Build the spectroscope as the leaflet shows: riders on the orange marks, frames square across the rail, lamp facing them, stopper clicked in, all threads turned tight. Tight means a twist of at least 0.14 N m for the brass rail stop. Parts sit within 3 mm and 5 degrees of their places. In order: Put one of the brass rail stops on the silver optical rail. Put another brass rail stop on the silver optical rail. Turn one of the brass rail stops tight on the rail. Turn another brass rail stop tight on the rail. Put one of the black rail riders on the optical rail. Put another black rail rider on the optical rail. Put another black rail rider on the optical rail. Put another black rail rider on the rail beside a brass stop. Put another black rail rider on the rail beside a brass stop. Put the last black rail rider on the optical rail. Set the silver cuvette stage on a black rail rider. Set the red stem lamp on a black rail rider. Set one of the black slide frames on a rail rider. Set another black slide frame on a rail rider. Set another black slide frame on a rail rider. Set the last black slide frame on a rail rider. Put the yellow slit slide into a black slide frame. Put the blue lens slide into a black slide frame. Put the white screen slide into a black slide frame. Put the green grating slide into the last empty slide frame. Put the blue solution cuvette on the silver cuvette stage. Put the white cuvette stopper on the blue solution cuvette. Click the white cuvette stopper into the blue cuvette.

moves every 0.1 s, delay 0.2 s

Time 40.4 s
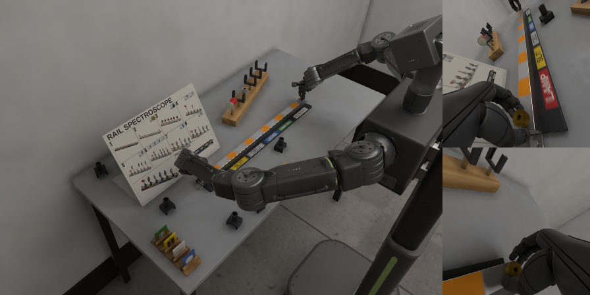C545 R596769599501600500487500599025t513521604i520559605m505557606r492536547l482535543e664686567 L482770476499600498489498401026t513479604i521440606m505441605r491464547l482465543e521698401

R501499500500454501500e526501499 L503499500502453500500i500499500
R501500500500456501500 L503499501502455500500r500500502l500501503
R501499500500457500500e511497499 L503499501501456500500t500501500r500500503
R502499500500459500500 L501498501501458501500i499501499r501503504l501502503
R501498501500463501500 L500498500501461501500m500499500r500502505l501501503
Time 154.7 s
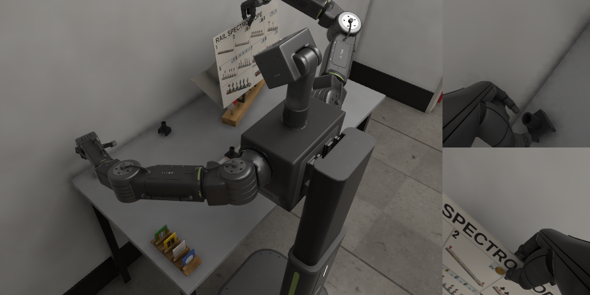C545 R527673592500600500424500565000t512532604i520541605m504543605r491536547l482535543e607656544 L380761490501600500553499416021t512484604i513438605m505463563r492466555l482468550e438700414

L500499498500500501500
Rm499488493
Rt504524489m501489494
L502503499
L504511499
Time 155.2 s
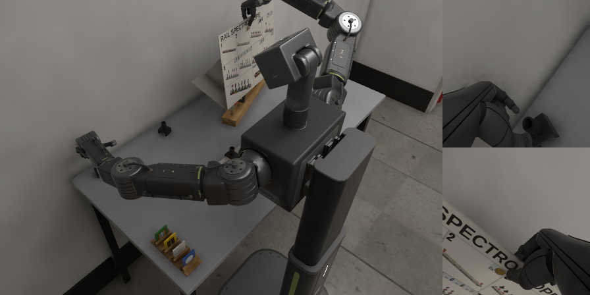C545 R527673592500600500424500565000t511532604i519542605m504544605r491536547l482535543e607656544 L380762490500600500553500415021t512484604i513438605m505463563r492466555l482468550e438700415

L504518498
L503523498
L502520498
L501512499501500501500
hold
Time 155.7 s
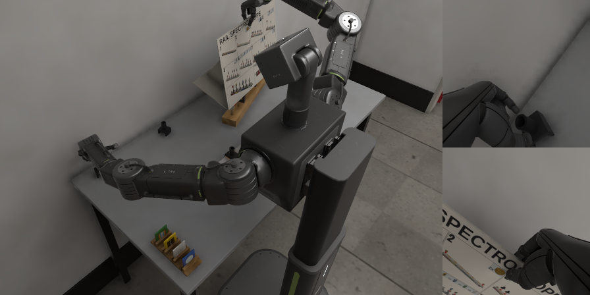C545 R527673592500600500424500565000t512532604i519542605m505544605r491536547l482535543e607656544 L381769491500600500553500415021t512484604i513438605m505463563r492466555l482468550e439704416

hold
hold
hold
Rt503523489i496486493m499489493
L501499498
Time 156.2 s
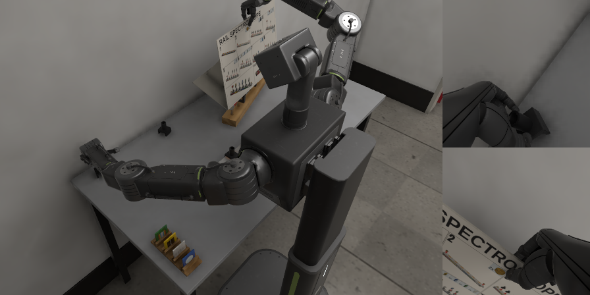C545 R527673592500600500424500565000t512532604i519542605m505544605r491536547l482535543e607656544 L380770491500600500553501415021t512484604i513438605m505463563r492466555l482468550e440705416

L501498497
Ri496489495m497488493
hold
L501499498
Rt505524489i498485492m500489493
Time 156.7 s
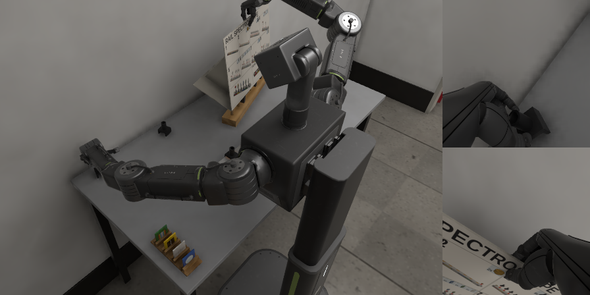C545 R527673592500600500424500565000t511532604i518541605m506544605r491536547l482535543e607656544 L380770490499600500553501415021t512484604i513438605m505463563r492466555l482468550e439704416

hold
Ri498483491m501492495 Lt501498500i500503500
Rt502524489i496485493m503495498 Lt501496500i500505500
Li500505500
Ri496487493m502493496 Lt500496500i500505500
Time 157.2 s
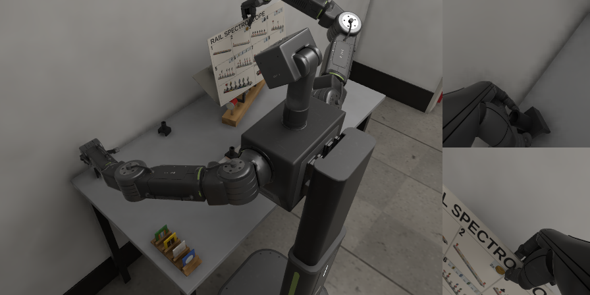C545 R527673592500600500424500565000t513532604i520542605m502542604r491536547l482535543e607656544 L380770490499600500553501416018t513482604i513440605m505463563r492466555l482468550e439704416

Ri495488494m500490493 Li500505500
Lt500497500i500505500
Lt500497501i500506500
Rt505524489i495492496m504489494 Lt500497500i500504500
Lt500498500i501504499
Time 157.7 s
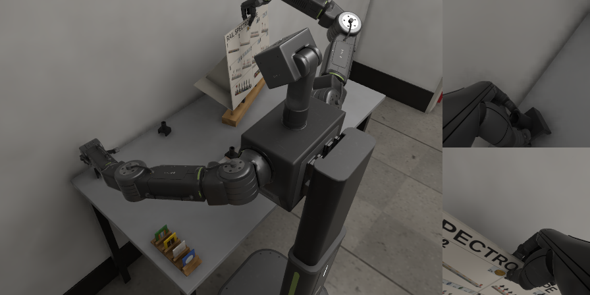C545 R527673592500600500424500565000t510532604i522540604m501544605r491536547l482535543e607656544 L380770490499600500553501416011t513479604i513446606m505463563r492466555l482468550e439704416

Ri495488494 Lt501492498i502509497m500500498r500500499l500499499
Rt505522490i496484492m497488492 Lt501487496i502514495m500500497r500500497l500500498
Lt501485496i502514495l501500498
Lt501484496i502515495m500500497l501500498
Rt507523490i496488494m499488493 L501497498r500500498l501500498
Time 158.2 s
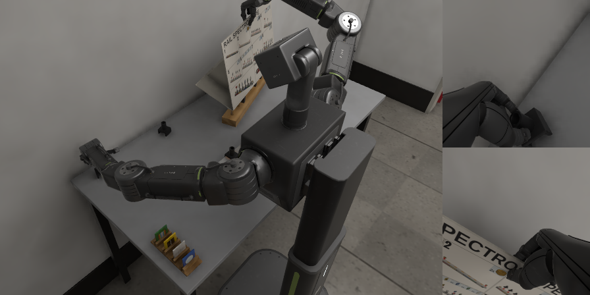C545 R527673592500600500424500565000t510533604i519541605m506544604r491536547l482535543e607656544 L380770490500600500553501416009t513477604i513448605m506463560r492466554l482467548e439704416

L502494498500501500500m500500497r500500498l500500498
L507485498500502500500r500500498l500500498
Rt507524489i495490495m498487492 L516477499500505500500
L536477498500511500500m500500497r500500498l500499498
L555481498500517500500e492483464
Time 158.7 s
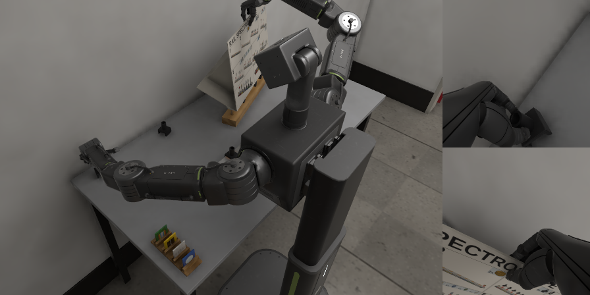C545 R527673592500600500424500565000t510532604i521539604m506544605r491536547l482535543e607656544 L382766490499600500552501414008t513477605i513448606m506463557r492466550l483467545e438702413

L569487497500521499500
Rt508524489i496487493m500489493 L575489497500523499500t502485495m500499498r500499498l500499499
L577491497499524499500
L577490497499525499500
L577490498500524499500
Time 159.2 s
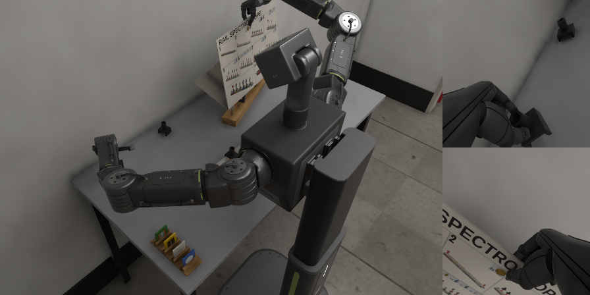C545 R527673592500600500424500565000t511532604i520542605m504543604r491536547l482535543e607656544 L405761490498600500529501404009t513477604i513448606m506462553r492465548l482466543e436697398

L577490498500524498500r499499499e500497491
L578491498500524498500e500497496
L577491497499525499500e499495502
L577491497499525499500
L577491497499525499500
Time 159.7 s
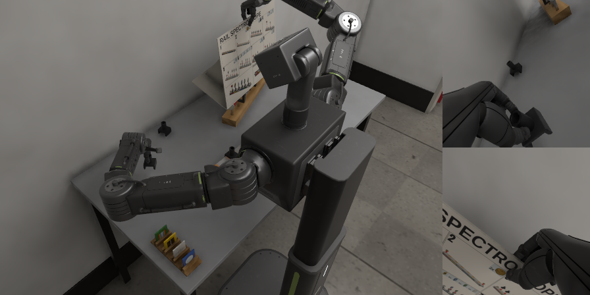C545 R527673592500600500424500565000t511532604i519541605m505543604r491536547l482535543e607656544 L440757490499600500491500400009t513476604i513448606m506462553r491464547l482465543e436695394

L577491498500524499500
L577491498500524499500
L574492498500523499500
L570493497500522499500e502500530
L564500498500521499500
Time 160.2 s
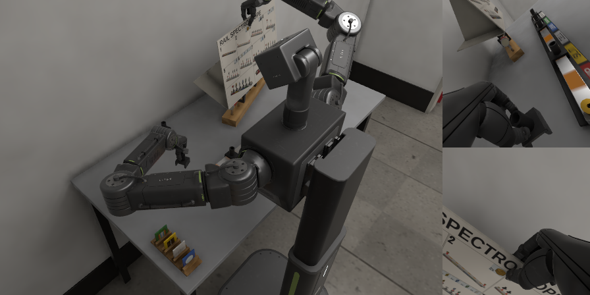C545 R527673592500600500424500565000t511532604i519541605m505543604r491536547l482535543e607656544 L469753489499600500460500408009t513476604i513448606m506462553r491464547l482465543e435695400

L556509497500518499500
L540519498499513499500
L522524498
L508518498500503499500
Rt508524489i496486493
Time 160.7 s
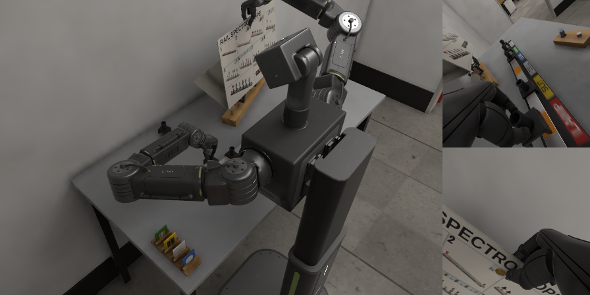C545 R527673592500600500424500565000t511532604i519541605m505543604r491536547l482535543e607656544 L493758489499600499438499422009t513476604i513448606m506462553r491464547l482465543e437699411

hold
L501500498t500486496
hold
hold
L500500499
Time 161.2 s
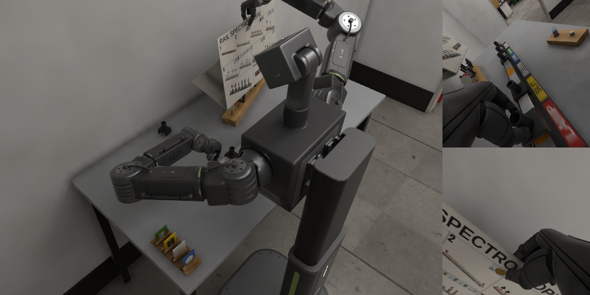C545 R527673592500600500424500565000t512532604i520541605m505543604r491536547l482535543e607656544 L494760489500600500437500422009t513476604i513448606m506462553r491464547l482465543e437700411

L500500500501502499500
L500501500501504499500
L501502500502505498500
L501503500502504498500
L501504499
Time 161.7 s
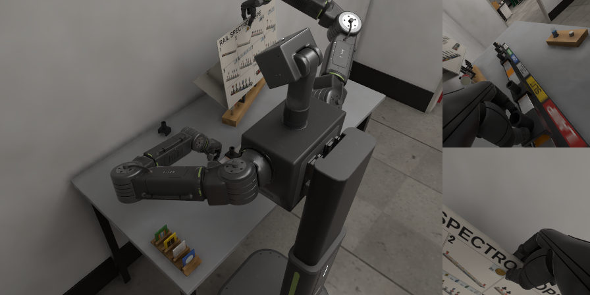C545 R527673592500600500424500565000t512532604i520541605m505543604r491536547l482535543e607656544 L494761489501600500435501424009t512477604i513448606m506462553r491464547l482465543e438701412

L500505499
L500506498
L500507499
L500507498
L501506498
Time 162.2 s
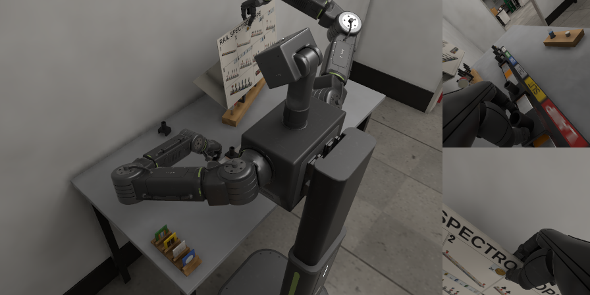C545 R527673592500600500424500565000t512532604i520541605m505543604r491536547l482535543e607656544 L494763490503600502433503426009t513477604i513448606m506462553r491464547l482465543e438702411

L500506498
L500505499
L500503499
Rt509524489i495485493
hold
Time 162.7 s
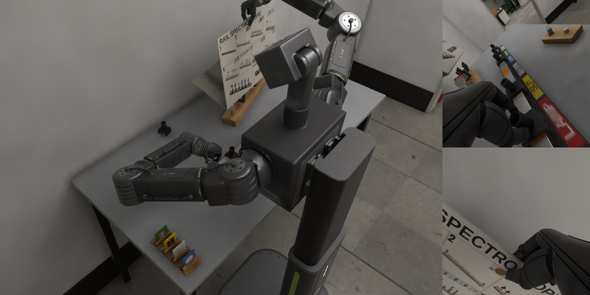C545 R527673592500600500424500565000t512532604i520541605m505543604r491536547l482535543e607656544 L494766490503600502433503426009t513477604i513448606m506462553r491464547l482465543e438704411

hold
Lt500492498i501508498
Lt500499500i500501500
Lt500501500i500499500
L500498498t500502500i500499500
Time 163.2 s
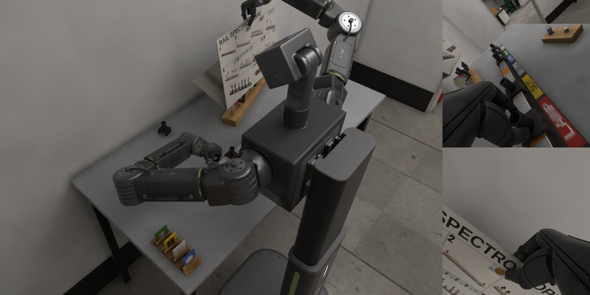C545 R527673592500600500424500565000t513532605i521541605m505543604r491536547l482535543e607656544 L494766490503600502433503426009t513477604i513448606m506462553r491464547l482465543e438704411

L500490498t500502500i500498500
L500479499t500503500i500497500
L499468500t500507500i500491499m500501503r500500502l500500502e497481503
L496465504500497500500t500505500r500501503l500501503
L485475515500490501500t500503500i500495500m500502506r500502506l501502503
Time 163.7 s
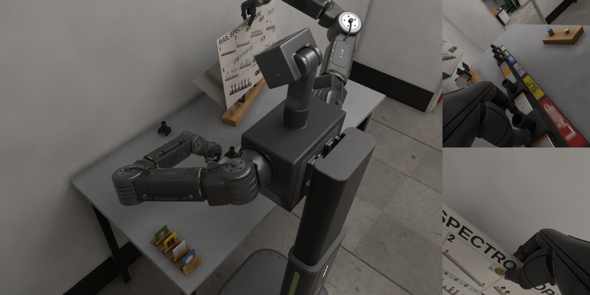C545 R527673592500600500424500565000t513532605i521541605m505543604r491536547l482535543e607656544 L494762490503600502433503426015t513480605i513444606m506462553r491464547l482465543e438701411

L473488528500481501500m500501506l500501504
L462498540501475501500m500500505r500500503
L455502546501471500500m500499503r500500502l500500503
L452502548502469501500r500500502e506503521
Ri494485492m499490495 L452502549502468501500e508504526
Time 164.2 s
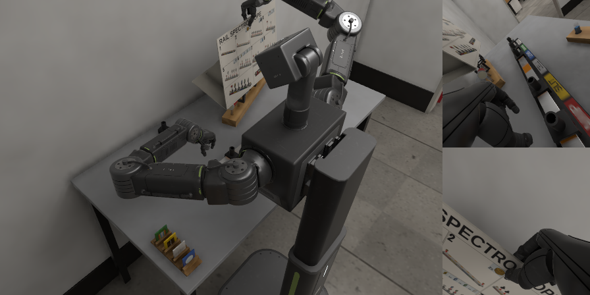C545 R527673592500600500424500565000t513532605i521541605m505543604r491536547l482535543e607656544 L484755500501600502450502413021t512485605i513437606m506464561r491466553l482467548e438698415

L452502549502468501500r500500501e510505529
L453502550503468501500e512506531
L452502549503468501500
Rm498489493 L452503549503468501500
L452503549503467501500
